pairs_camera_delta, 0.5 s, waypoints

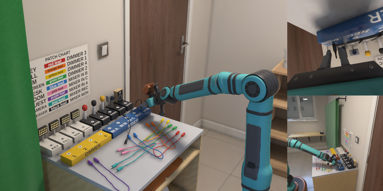R 4 52 2008, -61 24 76, -70 28 -66, 26. Camera 949, 2 -91 -41

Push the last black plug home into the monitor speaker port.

position x=+9 y=-36 z=-72 rotation rx=-8.0 ry=+2.3 rz=-7.9
